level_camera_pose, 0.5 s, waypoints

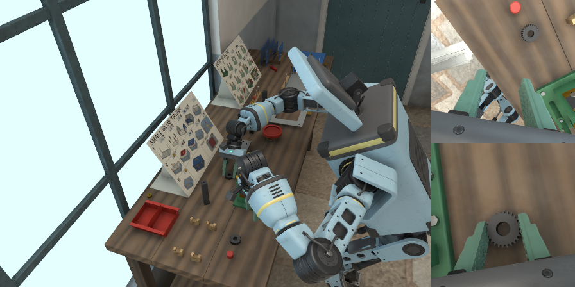R -15 1066 1113, -20 84 -50, -93 1 38, 37. L 58 883 740, 1 100 -1, -39 1 92, 42. Base. Camera 1083, -4 62 78, 100 7 0
R496766528480584450407501538037 L514721435501600499461501592042 B500500500

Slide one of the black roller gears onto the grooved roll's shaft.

R501750531477579443449540576026 L515721435
